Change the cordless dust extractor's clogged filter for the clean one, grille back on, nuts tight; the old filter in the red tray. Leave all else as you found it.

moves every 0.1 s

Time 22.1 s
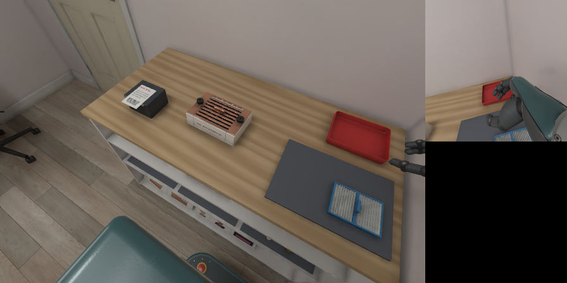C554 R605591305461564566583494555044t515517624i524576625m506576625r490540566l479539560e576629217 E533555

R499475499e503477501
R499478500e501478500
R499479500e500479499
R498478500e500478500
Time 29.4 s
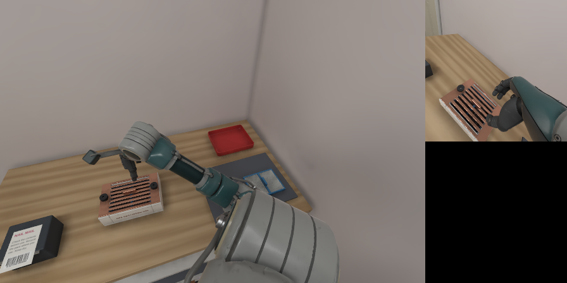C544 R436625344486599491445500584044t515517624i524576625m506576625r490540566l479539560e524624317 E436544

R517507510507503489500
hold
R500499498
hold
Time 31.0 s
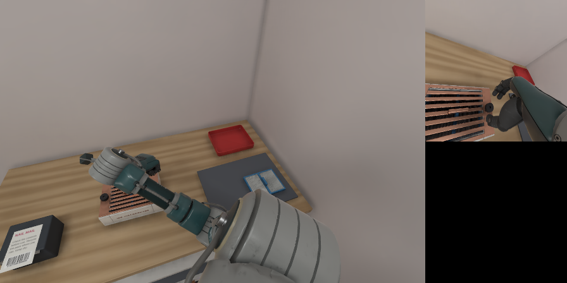C544 R443642350500600500526500597044t515517624i524576625m506576625r490540566l479539560e505633301 E436544

hold
R506511501
R512522504
R514527504
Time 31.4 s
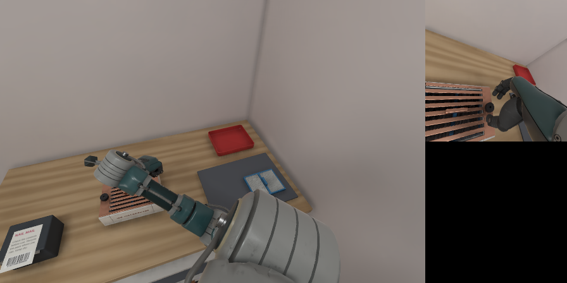C544 R446646351500600500525500597044t515517624i524576625m506576625r490540566l479539560e509634300 E436544

R509523503
R504515501
hold
hold
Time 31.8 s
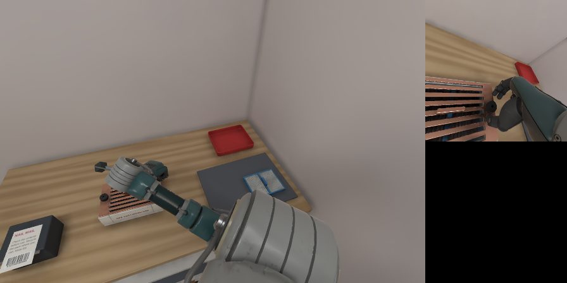C544 R448653352500600500525500597044t515517624i524576625m506576625r490540566l479539560e512636298 E436544

R500499498
hold
R500501498
R500503499
R501505499
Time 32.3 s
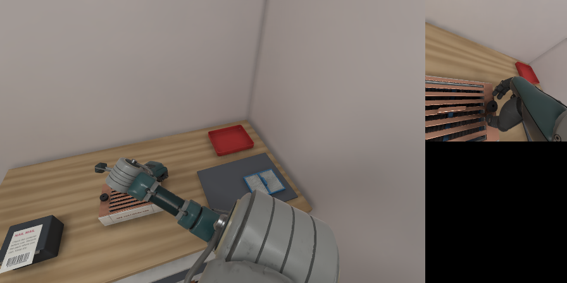C544 R447654352500600500525500597044t515517624i524576625m506576625r490540566l479539560e512636297 E436544

R501504499
R501504499
R500499499
hold
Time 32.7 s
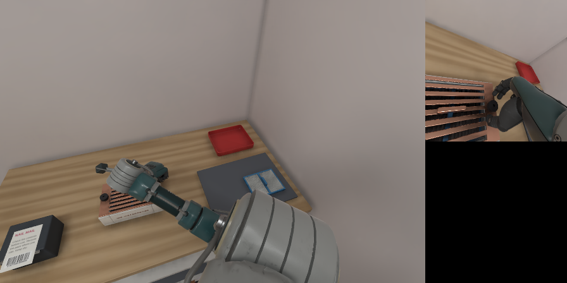C544 R448654352500600500525500597044t515517624i524576625m506576625r490540566l479539560e513636297 E436544

hold
hold
R501499498
hold
Rt500504500i500496500m500496500
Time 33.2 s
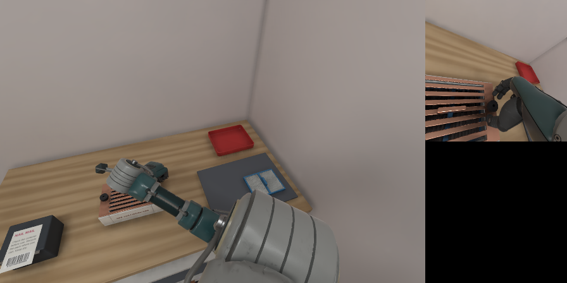C544 R448654352500600500525500597044t515517624i523576625m506576625r490540566l479539560e513636297 E436544

R499498498500499500500t500505500i500495500m500495500
R499496497500498500500t500505500m500495500
R499496497t500504500i500495500m500495500
R500497497t500504500i500495500m500495500
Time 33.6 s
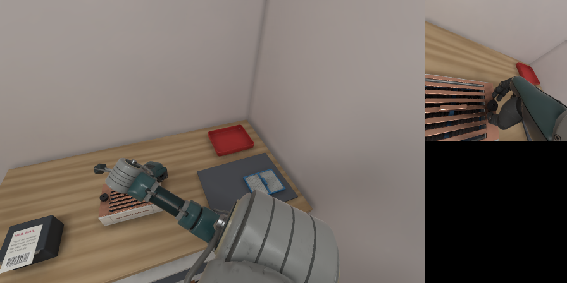C544 R447653351500600500524500597033t515522624i523571625m506570625r490540566l479539560e513636297 E436544

R500499498500499500500t500504500i500495500m500495500
R500499499t500504500i500495500m500495500
R500499499500498500500t500504500i500495500m500495500
R500499499500497500500t500504500i500495500m500495500
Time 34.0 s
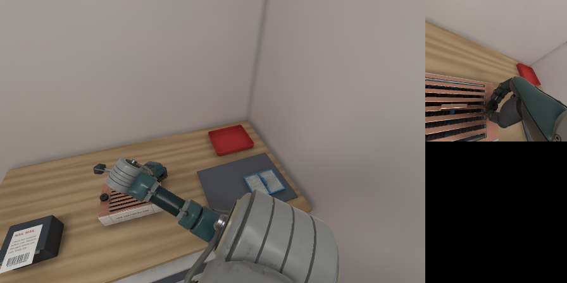C544 R447653351500600500521500598022t515527624i524565626m506564626r490540566l479539560e513636297 E436544

R501499499500494500500t500505500i500499500m500495500
R501500499500486500500t500504499i500497499m500498499r500500499
R501500499500469500500t501511497i499494498m500496497r500500497l500500498
R501501499500454500500t501518494i499491497m500493496l501500497e551488519
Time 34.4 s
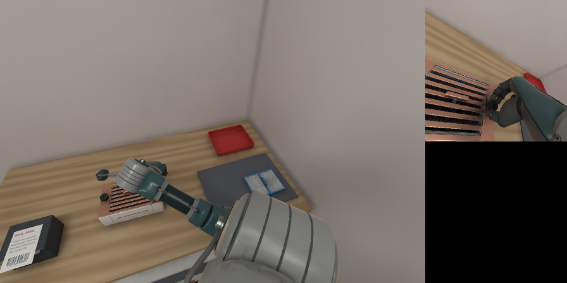C544 R447653351501600500491500600019t516529624i524564625m506562625r490540565l478539559e520635299 E436544

R501501500500447501500i499491497r500500497
R501500500500446501500t500518494i498490497m500492497r500500497l501501497
R500500500499445501500r500500497
R500500500499445500500r500500497l501500498
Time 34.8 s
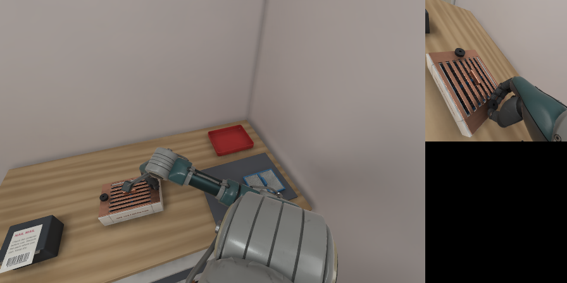C544 R447653351500600500425501566018t516530624i524563625m506561625r490540561l479540555e540625310 E436544

R501500500499445500500r500500497l500500498
R501500499500446500500
R501500499500446501500t499517495r500501497l500500498e504462535
R501500499499445500500
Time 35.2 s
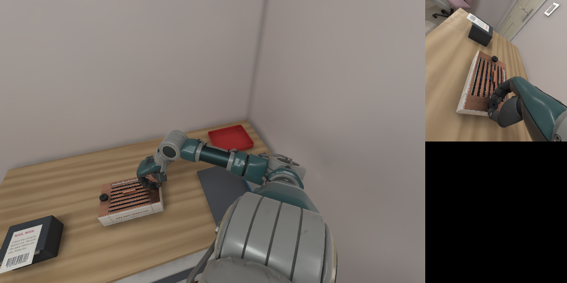C544 R447653351500600500400500496018t516530624i524564625m506562625r490540558l479540553e548608325 E436544

R501500500499445500500l500501498e476485523
R502500500499445500500
R502500499499445500500t499517495r500501499
R502499499499445500500
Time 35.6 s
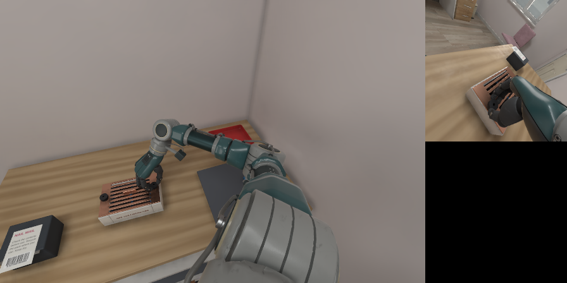C544 R447653351500600500424500435018t516530624i524564625m506562625r490541557l478541552e536604334 E436544

R501499499499445500500i499489497r499501499l500501499
R501499499499451499500
R501498499500470499500
hold
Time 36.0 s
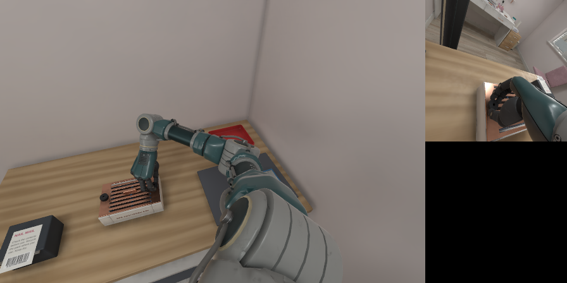C544 R447653350500600500478500402018t515530624i525563625m506562625r490542556l478542551e520603337 E436544

hold
R501499500500502500500t501515496i498491497r500501500
R501499500500503500500t501507499i499496499m500496499
R501499500501506500500t501500500i500501500m500500499r500499500
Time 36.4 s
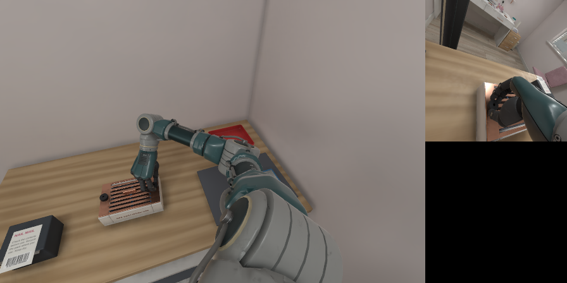C544 R447653351500600499476499403019t514530624i525563626m506563626r490543556l478542551e519603337 E436544

R501499500501512499500t501499500i500501500m500501500r500499500
R501500500501528500500t501498500i500502500m500501500
R500500500501544500500t501498500i500502500m500501500
R501500499501554500500t500496500i500503500m500503500
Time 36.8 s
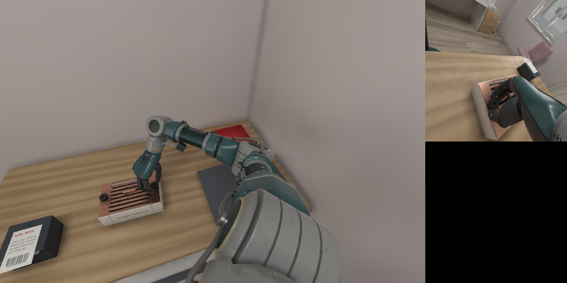C544 R447653351501600500438501422024t515528624i525567626m506567626r490542556l478542551e528603336 E436544

R501499499500556500500t500495500i499507499m500506499r500499502l500499504
R500499499500555501500t500495500i499505500m500506499r500499506l500499503e543501485
R499499499501554501500i499503500r500499505l501498506
R499499498501553501500m500501500l501499503e527509481
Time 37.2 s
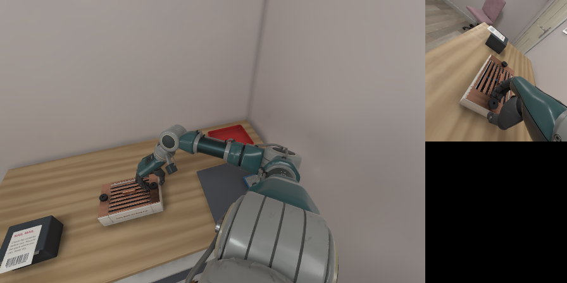C544 R447653351501600500403501478035t514523624i524572626m506572625r490540561l478540555e545603330 E436544

R500498498501553501500r500500502l500500503e516520476
R500499498501554501500r500500502l500500502
R500499498501555500500r500500502e489542465
R500499498501555500500r500500502
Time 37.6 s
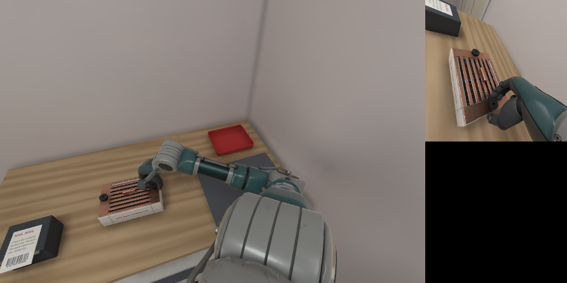C544 R447653351500600499418501558035t514522624i524572626m506572625r490540564l478540558e547615320 E436544

R499499498501556500500r500500502l501500501
R499499498501556500500r500500502
R499499498501556499500
R499499497501555499500r500500501l500499501
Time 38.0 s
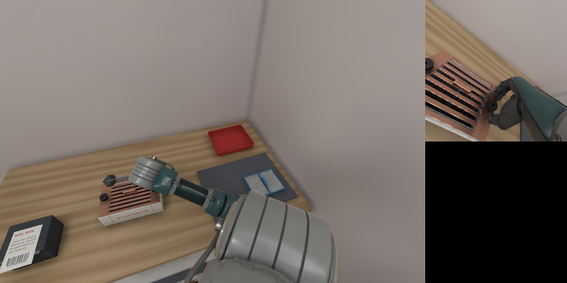C544 R447653351499600500482500598035t514522624i524572626m506572625r490540566l479540559e530630306 E436544

R499499497500554499500
R499499496500538499500
R500499497500517499500
hold
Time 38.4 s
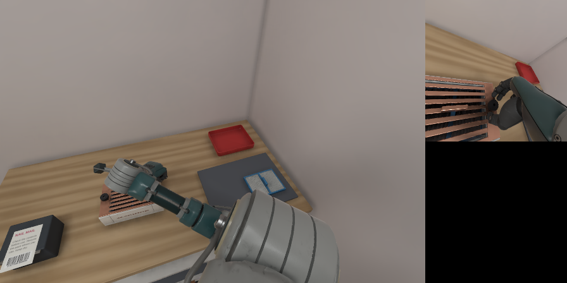C544 R447653351499600500525500597035t514522624i524572626m506572625r490540566l478539560e514635300 E436544

hold
R500500499500499499500t501502500i500497500m501499500
R499500499500498500500t501505500i500494500m501496500
R500499499500498500500m500496500
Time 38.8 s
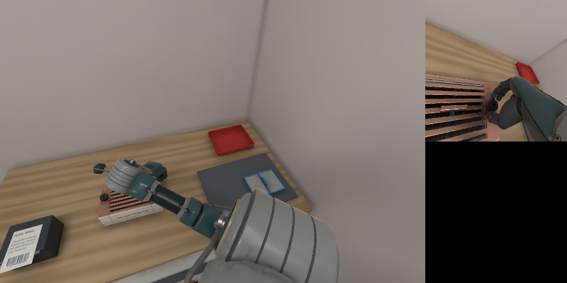C544 R447653351500600500524500597029t515525624i524568626m507570625r490540566l478539560e514635300 E436544

R501499499500498500500t500504500i500494500m500495500
R501499499500498500500t500504500i500494500m500495500
R500500499500497500500t500504500i500494500
R500499499500494500500t500499500i500499499m500495500
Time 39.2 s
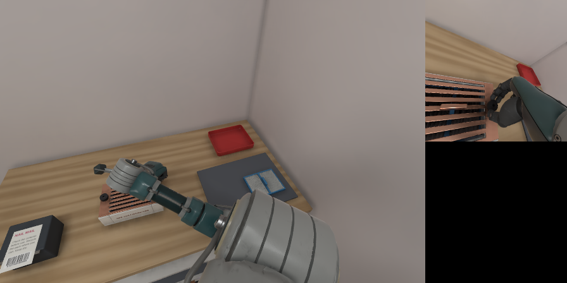C544 R447653351500600500521500598022t515527625i524564626m507565625r490540566l478539560e515635300 E436544

R500500499500489500500m500495500
R501500499500473500500t500503499i499496499m499500500e532493512
R501501499500456500500t500509498i499494499m500500499r500500499l501501499
R501501499500447500500t500511498i499493499m500498498r500500497l501500497
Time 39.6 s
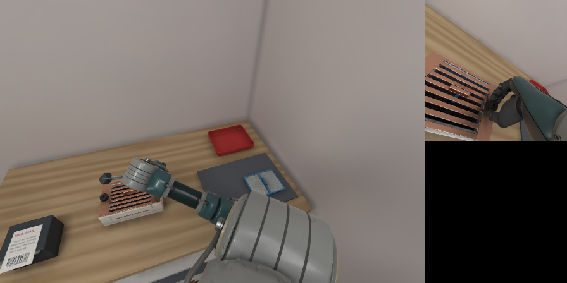C544 R447653351501600500476500597020t516528624i524562626m506563625r490540565l479539559e526632305 E436544

R501500500499446500500t500511497i499493498
R500500500499446500500t499512497m500496499r500500497l501500497e549464532
R500501500499445501500t499513497i498492498m500495499r500500497l501500497
R501500500499445501500t500514496i498491497m500495498
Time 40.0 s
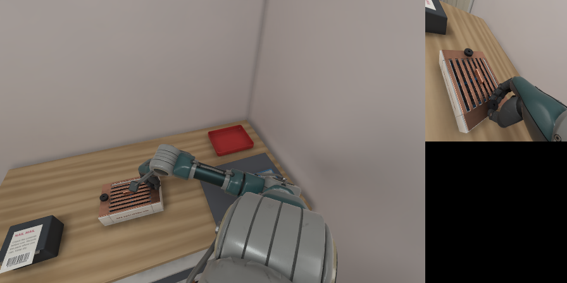C544 R446653351501600500416501554019t516528624i524562626m506563625r490540561l479539555e545619317 E436544

R501500500499446501500t500515496r500500497l500500498
R501501500500447500500r500501497l500500498e504460533
R501500500500447500500l500500498
R501500500499447500500r500501498l500501498e478487520
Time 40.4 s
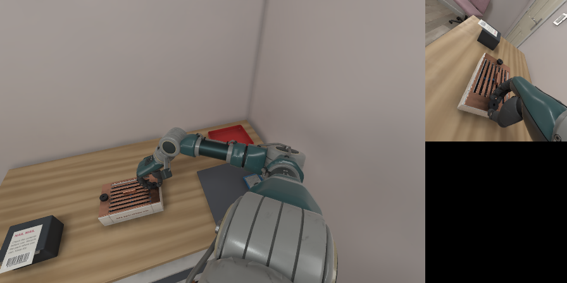C544 R446653351501600501402501483019t516529624i524562625m507563625r490541558l479539553e547602331 E436544

R501500500499446500500
R501500500499445501500t499513496i498490497m499494498r500501498
R501500500499444500500
R501499499499445500500l500501499
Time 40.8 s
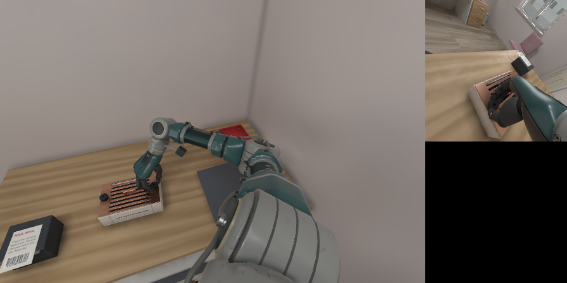C544 R447653351500600500441500420018t516530624i524562626m506563625r490541557l479540552e533602336 E436544

R500499499499447499500m500494498r499501499
R500499499500464499500
R500499500500484499500
hold
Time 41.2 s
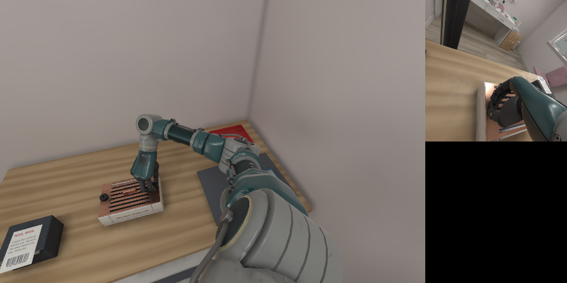C544 R447653350500600500478500403019t516529624i524562626m506563625r490542556l478541551e519602338 E436544

hold
R500499500501501500500t500510497i499491497m500495498r500501500
R500499500501503500500t500504499i500497499m500498499
R501499500500506500500t500499500i500501500m500501500r500499500
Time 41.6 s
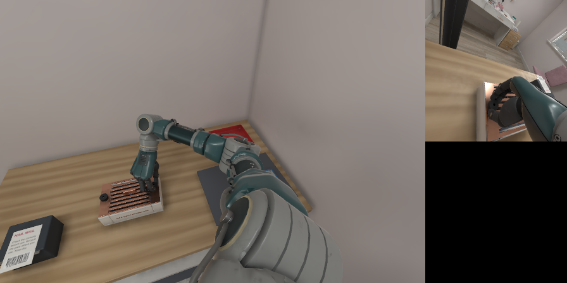C544 R447653351500600500475500403020t515529624i524563626m506564625r490543556l478541551e519602338 E436544

R501499500500511500500t500499500m500501500r500499500
R501499500501527500500t500498500i499502500m500501500
R501500500501544500500t500497500i499502500m500502500
R501500500501553500500t500495500i499505500m500505500r500500501l500500501
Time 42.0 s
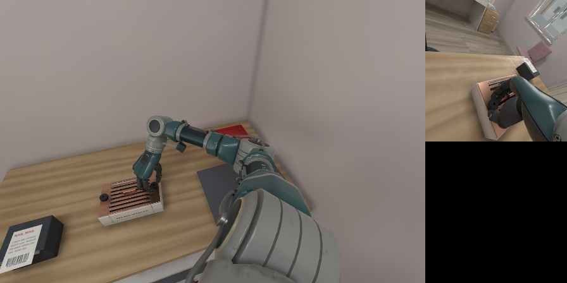C544 R447653351500600500444500417024t515527624i524567626m506566625r490542556l478541551e529602337 E436544

R501499499500555500500t500495500i499507499m500506500r500500503l500500503
R500499499501554500500i500506499m500504500r500499504l500499503e542495489
R500499498501553501500i500503499r500499507l501498506e534504484
R499500498501552501500i500499500e524519476
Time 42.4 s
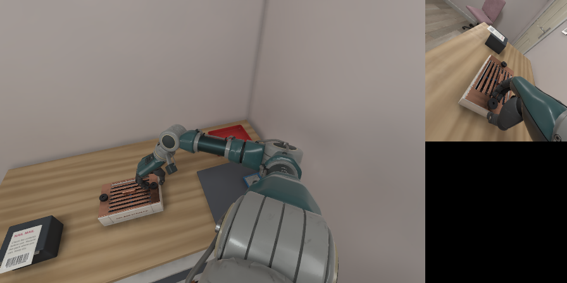C544 R447653351500600500401500487035t515523624i523573625m506572625r490540562l478539556e546600332 E436544

R500500498500551501500i500498500r500500504l500500503e513528472
R500500498500552500500r500500502l500500502
R501500498501554500500r500500502e490542466
R500500498501555500500
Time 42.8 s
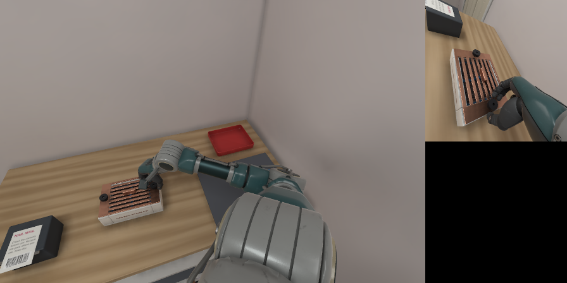C544 R447653351500600499412500548034t515522624i523571625m506572625r490540565l478539559e548614320 E436544

R500499498501556500500l501500501
R499499498501556499500
R499500497500556499500
R499500497500556499500
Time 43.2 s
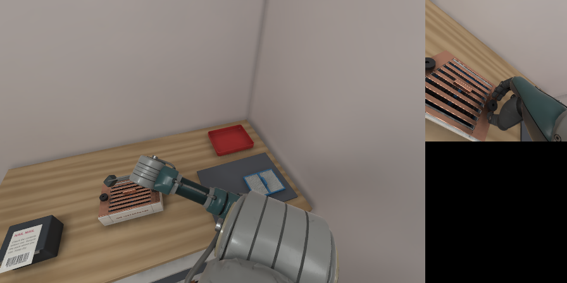C544 R447653351499600500480500598034t515522624i523571625m506572625r490541566l479539560e532630307 E436544

R499499497500555499500
R499499496500540498500
R499499496500519498500
hold
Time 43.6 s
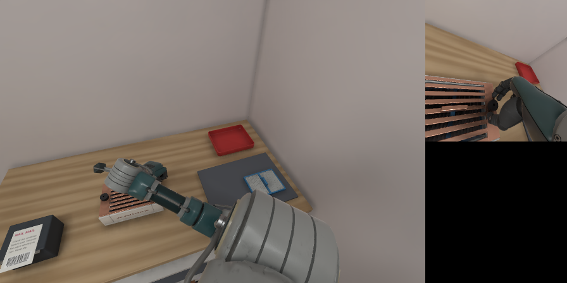C544 R447652351500600500526500597034t515522624i523571625m506572625r490541566l479539560e515634301 E436544

hold
R500500498500499500500m500499500
R499500499500498500500t500504500i500496500m500495500
R500500499500497500500
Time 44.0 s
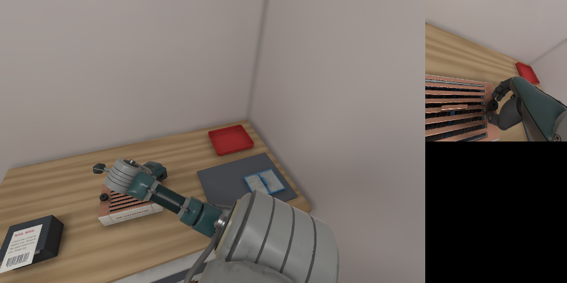C544 R447653351500600500524500597033t515523624i523570625m506570625r490541566l479539560e514634301 E436544

Ri500496500m500495500
R501499499500498500500t500503500i500496500m500495500
R500499499500498500500t500503500i500496500m500495500
R500499499500495500500i500496500m500495500
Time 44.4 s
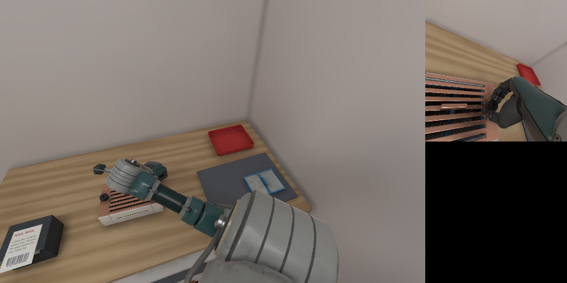C544 R447653351500600500521500598022t515527624i523565625m506564626r490541566l479539560e515634301 E436544

R500500499500489500500t500498500i500496500m501500500
R501500499500472500500i500496500e532492512
R501501499500456500500t500503500i500499500m500498499
R501501499500447500500t500510498i500497499m500494498r500500498l500500498
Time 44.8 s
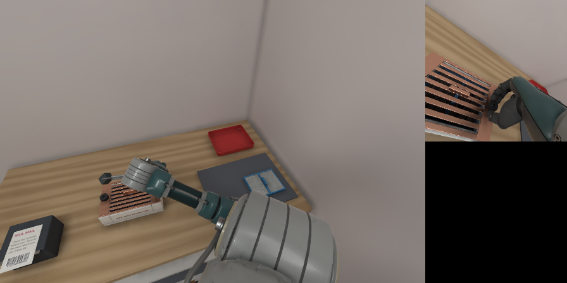C544 R447653351500600500486500599023t515526624i524563626m507563625r490541566l479539560e527632305 E436544

R500501499499445500500t501515497i499495498m499492497r500500497
R500500499499445500500t500514496i499493497l501500497
R500500499499445501500i499492498m500493498r500500497e542456536
R500500499499445501500i499492498r500500497l501501497
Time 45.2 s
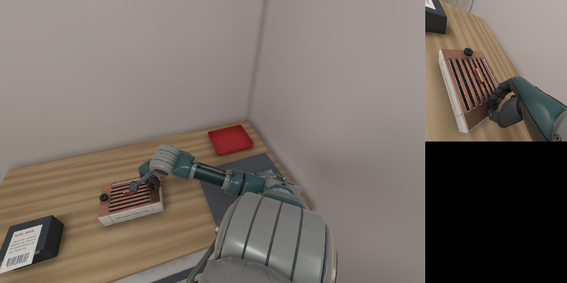C544 R446653351501600500421501562019t516529624i524563625m506561625r490540563l479539557e545618317 E436544

R500499499499446501500
R500500499499447500500r500500497l500500498e505459533
R501500499499449500500l500500498
R501500499499448501500e480487518
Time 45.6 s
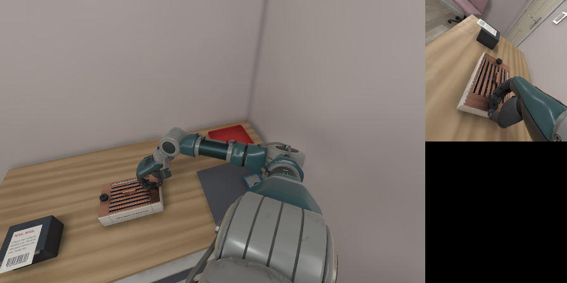C544 R446653351501600500400501493019t516529624i524563625m507561625r490540560l479540554e547602331 E436544

R501500499499447501500r500501497l500501498
R501499499499445500500
R501499499499444500500
R501499499499444500500r500501499l500501499
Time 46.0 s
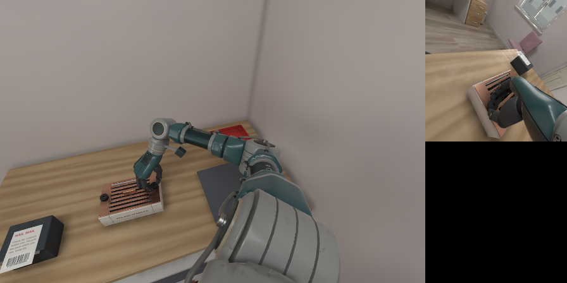C544 R446654351500600500439500421018t516529624i524563626m507561625r490541557l479541552e533602336 E436544

R501499499500446500500
R501499499500462499500
R502499499500482499500m499493497r499501499
hold
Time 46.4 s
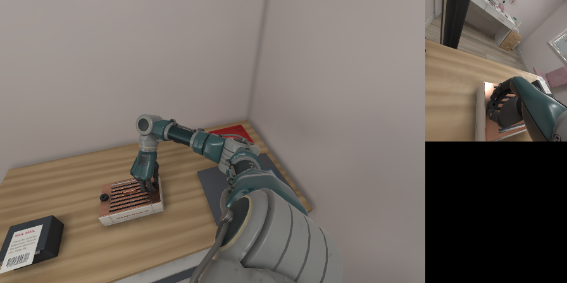C544 R447654350500600500478500403018t516529624i524563626m506561625r490542557l478542551e519602338 E436544

hold
R501499500500501499500t500511498i499493498m500494498
R501499500500503499500t500504499i499497499m500497499
R502499500501506500500t500499500i500501500m501500500
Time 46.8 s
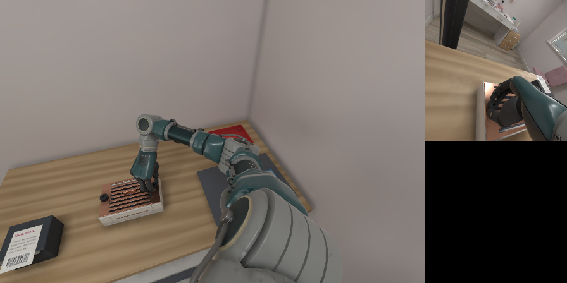C544 R447654350500600499476499403019t515529624i524564626m506562626r490543556l478542551e519602338 E436544

R502499500501511500500t500499500i500501500m500501500
R502499500501527500500t500498500i500501500m500501500
R502500500500544499500t501498500i500502500m500502500
R502500500500554500500t500495500i500505500m500504500r500500501
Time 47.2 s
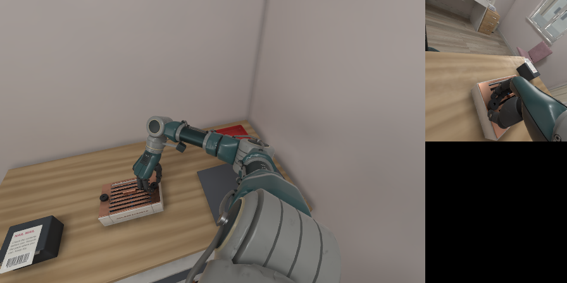C544 R447654351500600500437500422025t516526624i524566626m506566626r490543556l478542551e529602337 E436544

R501499500501556500500t500495500i499507500m500508499r500499502l500500503
R501499499501556500500t499497500i499504499m500508498r500498506l500499504e544495489
R499499497501555501500i500502500r500499504l501497504e534512479
R499499497501555501500m500501500l501498504e521535465
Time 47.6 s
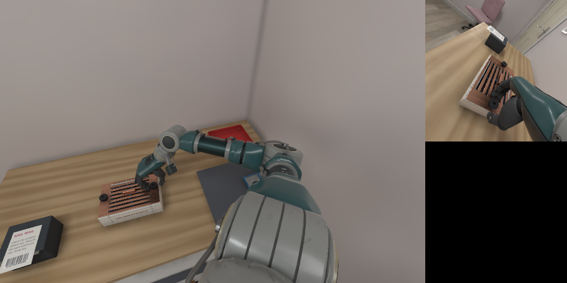C544 R447653351501600500402501479035t515523624i524571625m506573624r490541561l478540555e546601332 E436544

R500499498501556501500m500498501r500500502l500500503e509543460
R501500499501557500500l500500503
R501499499501556500500r500500502e484542462
R500499499501556500500r500500502
